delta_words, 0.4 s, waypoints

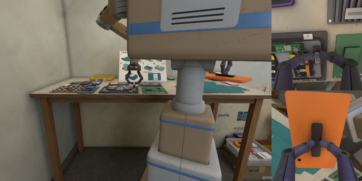R 489 90 754, 0 100 0, -80 0 -60, 10, tips 0 -13 144, 0 14 145. L -10 201 939, 0 100 0, 100 0 0, 8, tips 0 13 130, 0 -12 130. Base. Camera 1029, 0 25 97, 100 -1 0

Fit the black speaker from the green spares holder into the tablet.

R right 0 close 10t500536475i500451458 L down 8 tipaway 0 close 8t500493496i500511494 B500500500
